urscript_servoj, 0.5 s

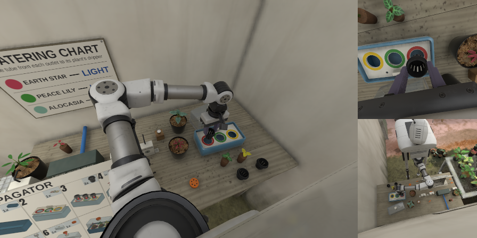R joints -13 100 95 115 83 81 78, 560 -313 942, 0 0 -100, -1 100 0, 42. Torso joints 676. Base. Camera 244 -28 1466, 62 -24 -74, -36 -93 0
servoj([-0.2185, 1.7443, 1.6598, 2.0027, 1.4512, 1.4214, 1.3677])
rq_move(157)
set_torso([0.676])
set_base([0.000, 0.000, 0.0000])

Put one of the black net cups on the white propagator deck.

servoj([-0.2017, 1.6916, 1.7415, 1.9970, 1.5321, 1.3688, 1.3536])
rq_move(168)
